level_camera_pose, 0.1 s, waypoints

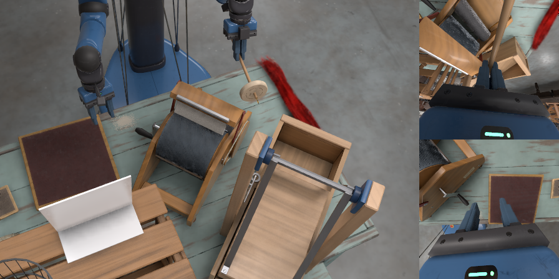R -228 1407 799, 12 95 -29, -84 -6 -54, 46. L 198 1312 988, 8 90 -42, 96 4 27, 8. Camera 2336, 7 89 46, 100 -8 0
R443852450512595471416494446046 L550828497508590458596504527008

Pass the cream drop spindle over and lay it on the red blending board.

R453844452521593470444486418046 L543827482501589455600496494000
